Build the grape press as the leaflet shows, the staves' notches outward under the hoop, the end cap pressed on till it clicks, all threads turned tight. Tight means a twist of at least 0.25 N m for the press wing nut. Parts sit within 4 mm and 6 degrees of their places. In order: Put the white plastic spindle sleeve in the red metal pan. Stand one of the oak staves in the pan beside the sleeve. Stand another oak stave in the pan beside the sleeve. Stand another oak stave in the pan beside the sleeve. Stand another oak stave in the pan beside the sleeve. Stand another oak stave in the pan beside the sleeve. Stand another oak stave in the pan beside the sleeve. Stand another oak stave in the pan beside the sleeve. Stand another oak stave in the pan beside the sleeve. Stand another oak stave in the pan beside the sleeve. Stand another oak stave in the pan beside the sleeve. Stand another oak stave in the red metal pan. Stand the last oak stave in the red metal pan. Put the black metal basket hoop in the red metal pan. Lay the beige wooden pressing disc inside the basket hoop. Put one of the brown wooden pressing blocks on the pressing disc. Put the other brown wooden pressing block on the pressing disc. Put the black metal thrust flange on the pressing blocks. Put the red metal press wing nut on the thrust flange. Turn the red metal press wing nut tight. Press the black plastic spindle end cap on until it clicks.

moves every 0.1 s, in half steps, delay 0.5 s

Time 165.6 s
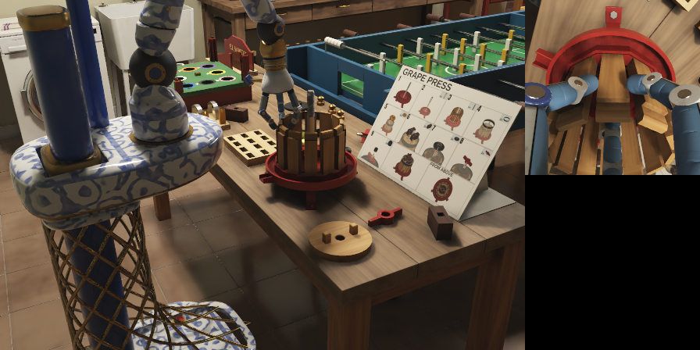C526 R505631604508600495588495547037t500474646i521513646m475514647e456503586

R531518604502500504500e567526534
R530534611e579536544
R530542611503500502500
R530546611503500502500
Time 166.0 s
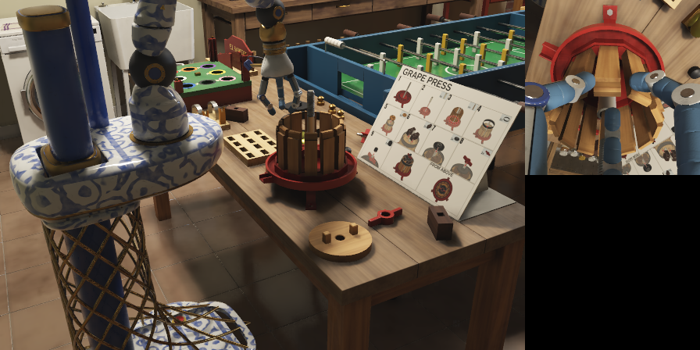C526 R505619607509600495588495547040t500472647i523514647m475514647e447500583

R530546611503500502500
R530544611503500502500
R530544608503500502500
R532546609504500501500
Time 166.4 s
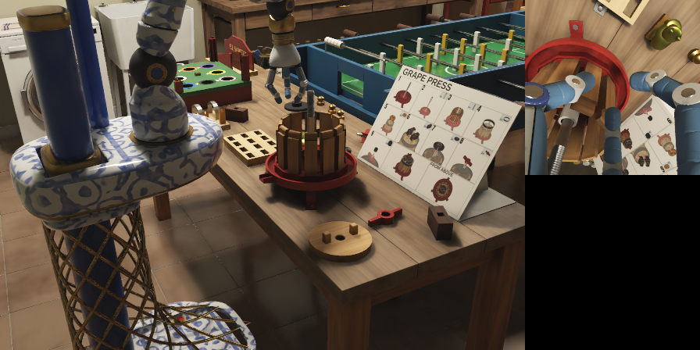C526 R511621628506600496589497546040t500472647i524514647m476514647e459505591

R533548610504498501500
R532548609504498501500
R531548606504500501500
R528550600504500501500
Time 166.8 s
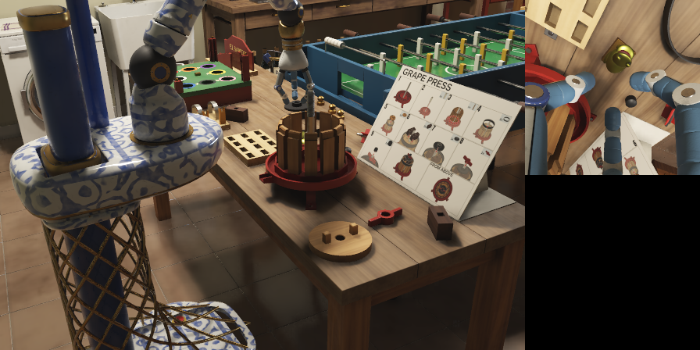C526 R517631652503600497589499546040t500472647i524514647m476514647e474517605

R521546572504500501500
R514538543
R508522520
hold
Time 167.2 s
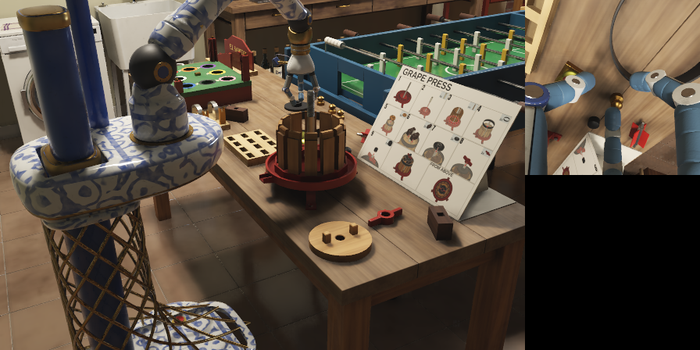C526 R523641676501600498588500547040t500472647i524514647m476514647e482535621

R500502500
hold
R500500500500500500500
Rt500489502i509505502m491505502
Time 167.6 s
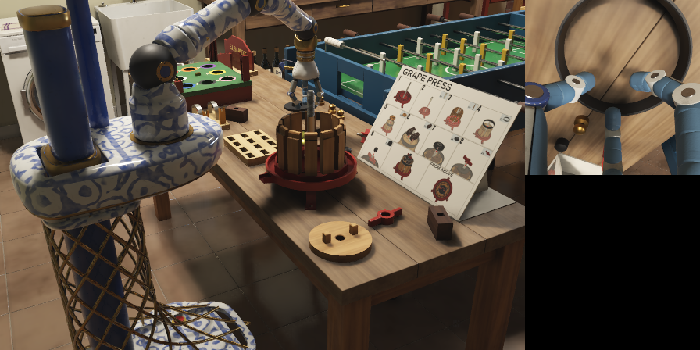C526 R528650692500600499589501546040t500472647i524514647m476514647e485554632

Rt500462502i533519502m468518502
Rt500436492i555532493m445531493
Rt500435481i559534482m441534482
Rt500457480i544525479m456525479
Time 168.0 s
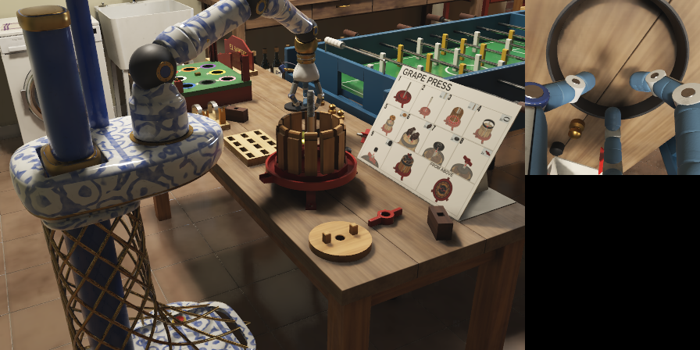C526 R528652693500600500589500546040t500472647i524514647m476514647e485555632

Rt500478485i523513484
Rt500492493m491505492
hold
R500500500
